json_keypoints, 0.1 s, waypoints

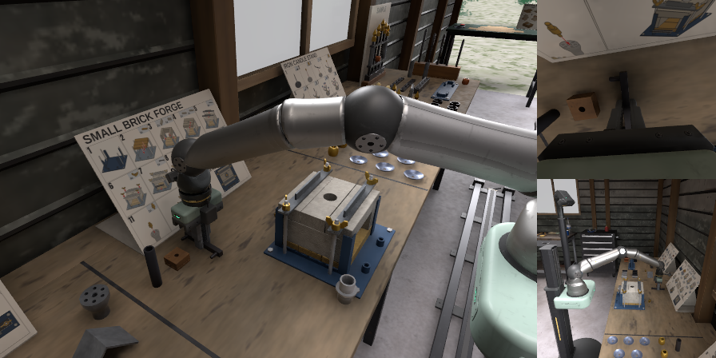R 696 229 17, 0 0 -100, -9 -100 0, 11. Base. Camera 243 661 556, 45 -73 -52, -85 -53 0
{"arm": {"points": [696.6, 229.4, 136.5, 697.5, 244.8, 16.5, 694.6, 213.5, 16.6]}, "base": [0.0, 0.0, 0.000]}

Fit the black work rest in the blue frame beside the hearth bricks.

{"arm": {"points": [696.4, 229.3, 176.5, 697.0, 239.1, 56.5, 695.1, 219.2, 56.5]}, "base": [0.0, -0.6, 0.000]}
